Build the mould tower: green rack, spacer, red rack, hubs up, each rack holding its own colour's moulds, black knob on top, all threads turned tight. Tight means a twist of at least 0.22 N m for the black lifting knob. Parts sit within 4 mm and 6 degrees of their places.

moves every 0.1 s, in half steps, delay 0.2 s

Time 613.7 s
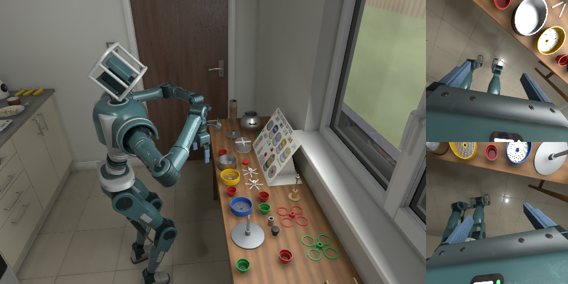C532 R481688526501600500546500411110e452664463 L473709606500600500546500411110e428665666

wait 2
L506500502500500496500
L514502503500502492500
L524502505500504488500
L532502509497504482500
L542500510497506476500
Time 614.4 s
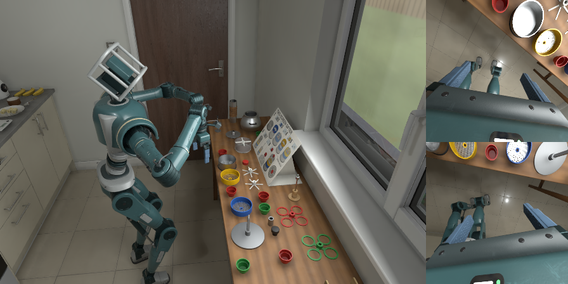C532 R481688526501600500546500411110e452664463 L476710607505600500545498411110e428665666

L551498514499510470500
L561492516501512464500
L567486520502514460500
L571480521504516456500
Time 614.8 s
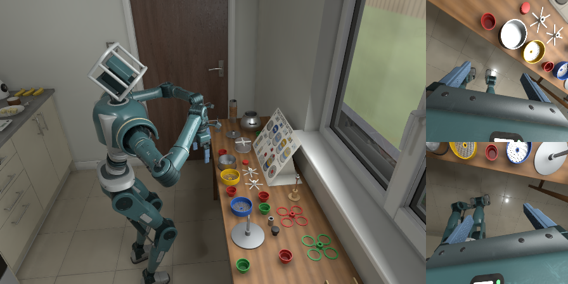C532 R481688526501600500546500411110e452664463 L486709610525597498538488408110e426666670

L575472525506520450500
L577460525508524446500
L577448525512528442500
L573438525518530439500
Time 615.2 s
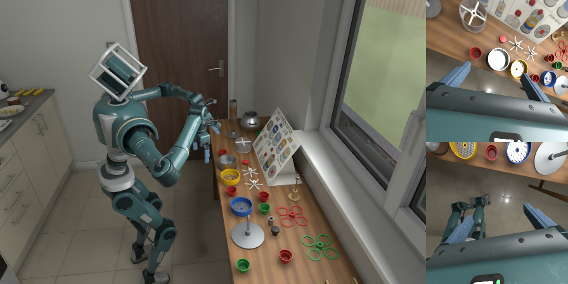C532 R481688526501600500546500411110e452664463 L501703614556583495519482404110e423666675

L565430524524534435500e475514531
L551422518530536435500e473514533
Re500500500 L538416513535540433500e471516533
L522412505541542430500
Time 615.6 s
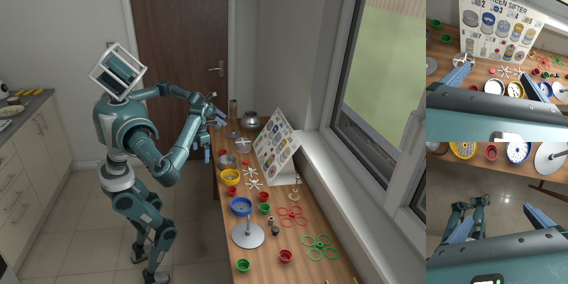C532 R481688526501600500546500411110e453664463 L515689619585552489489496401110e418668681

L502414496547544430500
L481424487555544432500
L465436477563546432500
L447446470573548429500
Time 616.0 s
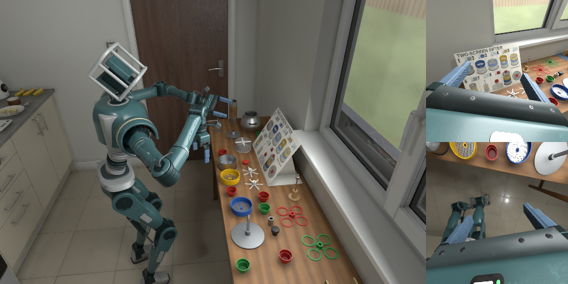C532 R481688526501600500546500411110e452663463 L515670618594509467467546418110e411671688

L431456469585550427500
L419468469595548422500
L411486473601548420500
L405510482605546420500
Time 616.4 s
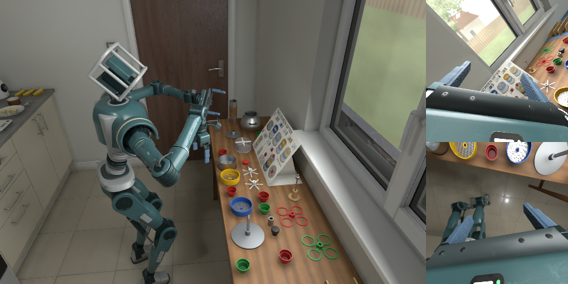C532 R481688526501600500546500411110e452663463 L503662612580493440481592465110e402671695

L404536494605546424500
L406560510605548428500
L413574527602550434500
L418586545600550440500
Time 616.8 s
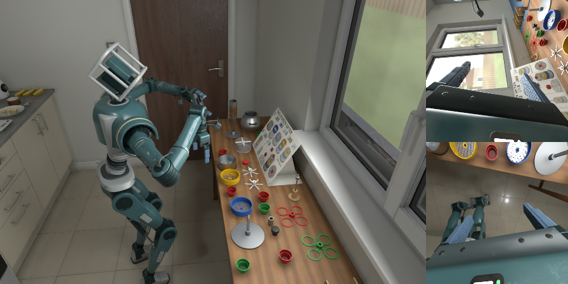C532 R481688526501600500546500411110e452663463 L481671612552516416542581541110e392668701

L420594563598552446500
L427594581594552454500
L434588597589552465500e458494514
L436582610587550473500e458496512
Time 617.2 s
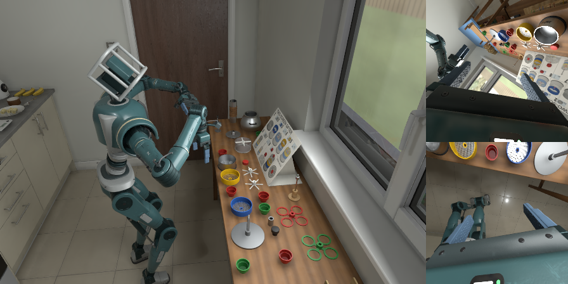C532 R481688526501600500546500411110e452663463 L467688623537551423578528556110e382665705

L440572618581548481500e460494509
L443558622576546487500e462490507
L445546622570542495500e462494507
L446532620566538502500e468494505
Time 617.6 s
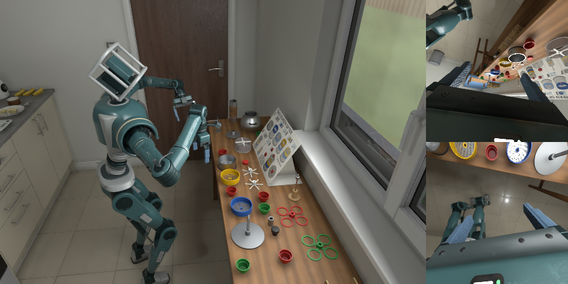C532 R481688526501600500546500411110e453664463 L454703647526584452595487529110e373664707

L448522612558532506500e472494503
L450512604552528510500e474496503
L453504592544524512500
L457498582538520513500
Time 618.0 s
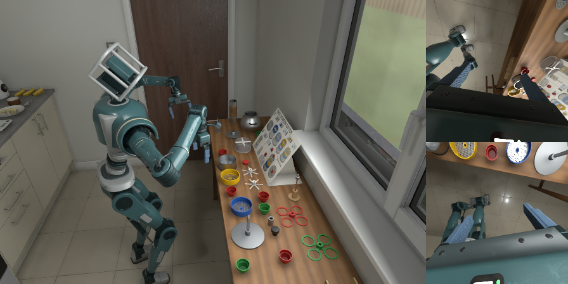C532 R481688526501600500546500411110e452664463 L443708671516598486599484498110e366663708

L463496569533516513500
L466494557528512511500
L474494545520510509500
L479494533514508507500
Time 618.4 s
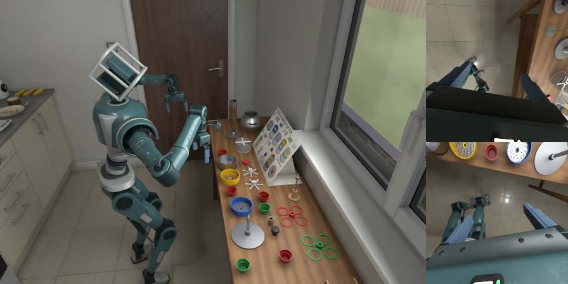C532 R481688526501600500546500411110e452663463 L435708686507599509598494483110e361662708

L487496523510504506500
hold
hold
L500500500
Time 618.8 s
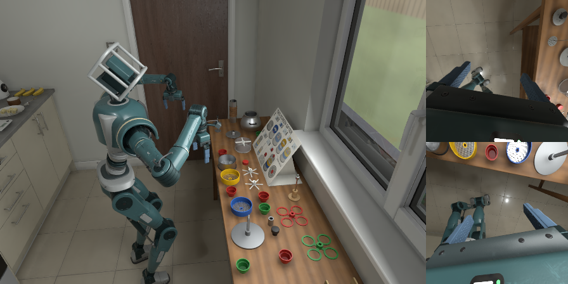C532 R481688526501600500546500411110e452663463 L432707691504598517598500479110e360662708

L500500500
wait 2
R502502502500504500500
R506508508502508500500
R511514514504512502500
R515518519506518502500e514516509
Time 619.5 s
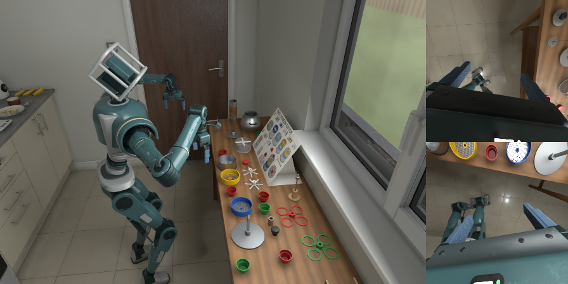C532 R481688526501600501545500411110e453664463 L432707691504598517598500479110e360662708

R521522525506524502500e520518511 Le502508500
R523524531504528502500
R525526537504530502500e533520523
R528530543504532502500e531508523
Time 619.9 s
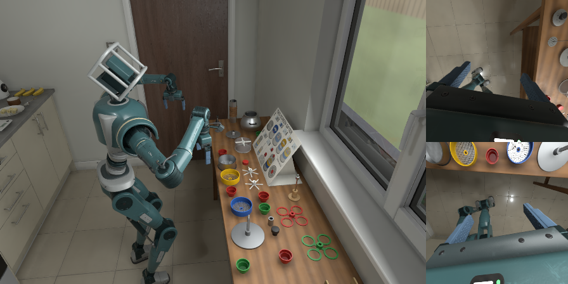C532 R486693531500600505529505404110e457669466 L432707691504598517598500479110e360663708

R528530545502534500500e531502523
R528530549500534498500e537504531
R528528549498534496500e539500539
R528526549496532494500e539494539
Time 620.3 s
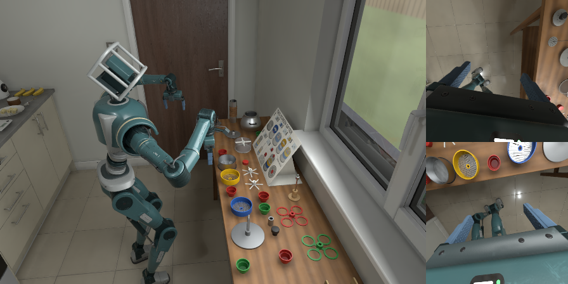C532 R491699539500600506509506401110e465670472 L432707691504598517598500479110e360663708

R528524545494532492500e537486539
R528520541494530492500e533486537
R525516537494528490500e529482535 Le498496500
R525514531494524488500e523478531 Le500498498
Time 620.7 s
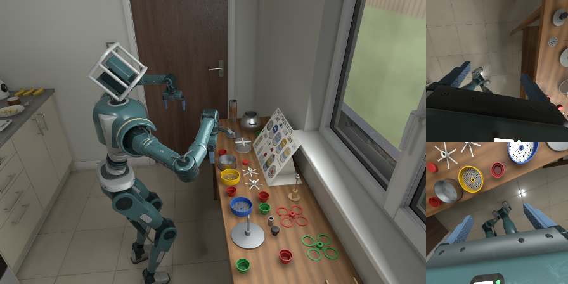C532 R497704549505600502485503401110e472668480 L432707691504598517598500479110e360663708

R523512523494522488500e519478525 Le498500500
R521508517496518490500e513480520
R514504511496514490500e511482518
R510502508498510492500e506492510
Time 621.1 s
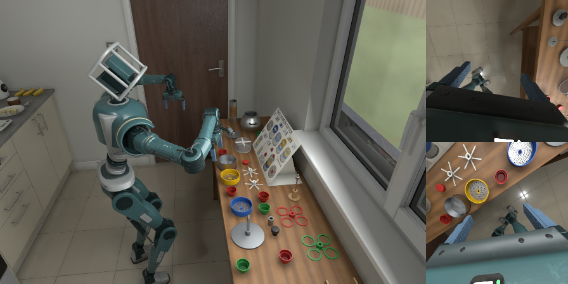C532 R502707555512599496468500405110e477664486 L432707691504598517598500479110e360663708

Re502494504
R502502502500502500500
hold
hold
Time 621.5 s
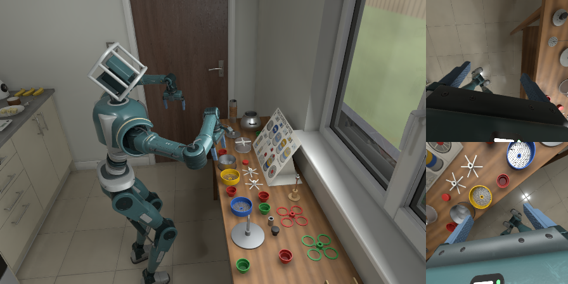C532 R504707557516598494463500407110e478662488 L432707691504598517598500479110e360663708

L484500491494500502500
L465500477486500505500
L447500466478500505500
L436502460474500505500
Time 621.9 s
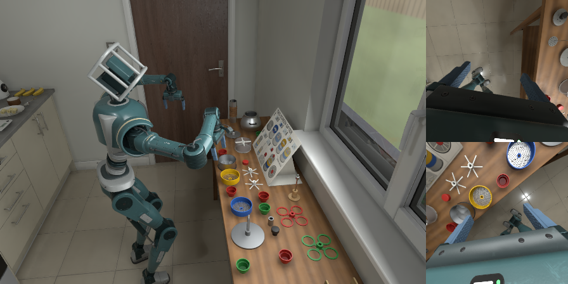C532 R504707557516599494463500407110e478662488 L430707690503599514598500479110e358664708

L441502464480500505500
L455500474492500502500
L475500487
L492500496
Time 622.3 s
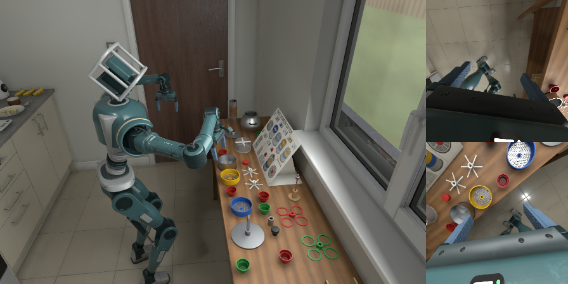C532 R503707557516599494463500407110e478662488 L418707682500600500598500479110e348665708

hold
L500500500
B501500499
B507497494
B520492484
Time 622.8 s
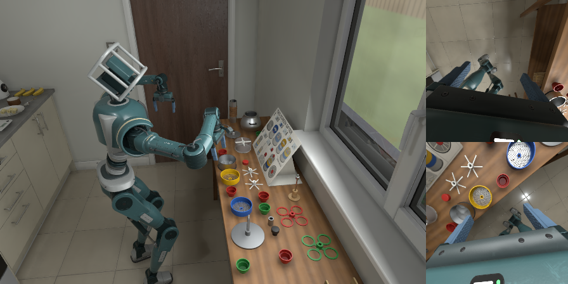C532 R504707557516599494463500407110e478662488 L416707681500600500598500479110e347665707

B534485473
B546480463
B552477457
B556475454
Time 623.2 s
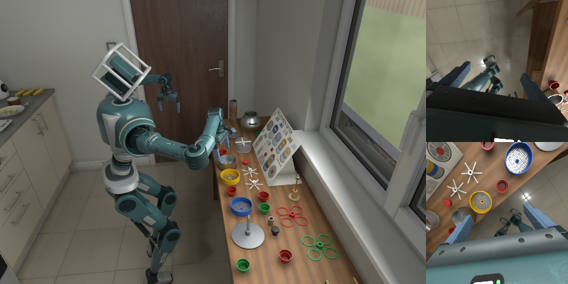C532 R515707549516598492456500410110e485662482 L437707679500600500596500472110e369665710

B554476456
B548479461
B539483468
B526489478
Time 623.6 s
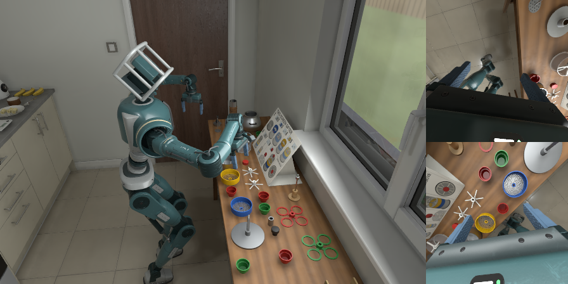C532 R534707534514599491446500416110e496662470 L471707673500600500592500462110e411665711

B511495490
hold
B499500500
B501500499
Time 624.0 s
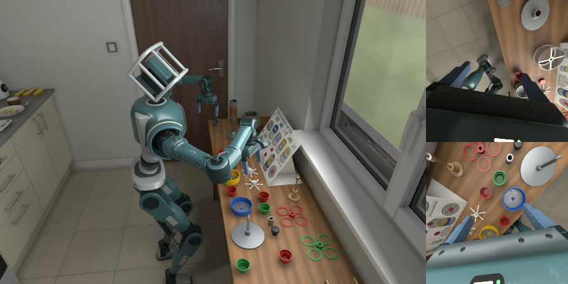C532 R542707526514599490442500419110e500662465 L486707668500600500590501457110e424665710

B504499498
R502500499 B505498497
B505498496
B506498495
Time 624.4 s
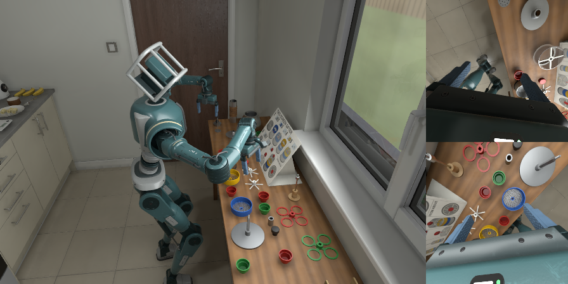C532 R542707526514599490442500419110e500662465 L487707668500600500590500457110e426665710

B507498495
B507497494
B507497494
B508496493
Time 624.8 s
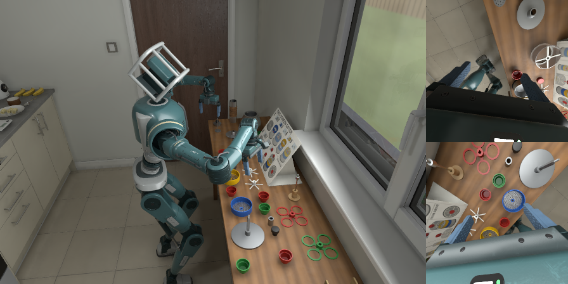C532 R544707524514599490440500420110e501662464 L491707667500600500589500455110e430665709

B509496493
B510496492
B510497492
B510496492
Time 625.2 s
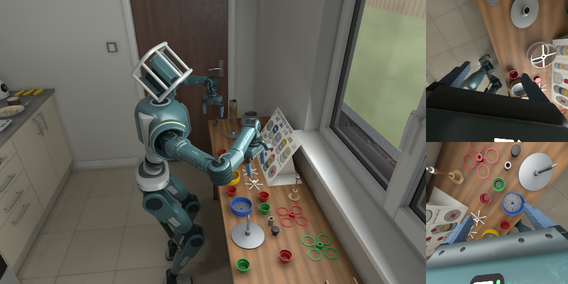C532 R546707521514599490439500421110e503662461 L496707665500600500589500453110e437665708

B510496492
B510496492
B510496492
B510495491
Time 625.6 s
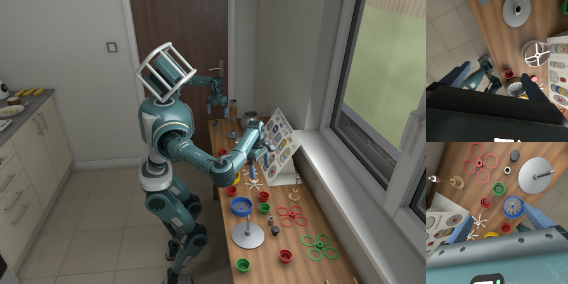C532 R549707517513599489437500422110e505662459 L503707662500600500587500451110e445665707

B511495491
B511496492
B510496492
B509496492
